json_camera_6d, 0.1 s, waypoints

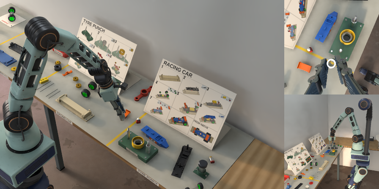R -96 83 1763, 32 70 64, -2 68 -73, 21. Base. Camera 1414, 2 -74 -67
{"arm": {"position": [-0.096, 0.083, 1.763], "rotation": [0.947, -0.219, -0.235, -0.025, 0.680, -0.733], "gripper": 0.021}, "base": [0.000, 0.000, 0.000]}

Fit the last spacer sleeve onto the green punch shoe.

{"arm": {"position": [-0.082, 0.095, 1.752], "rotation": [0.946, -0.245, -0.213, 0.010, 0.679, -0.734], "gripper": 0.013}, "base": [0.000, 0.000, 0.000]}
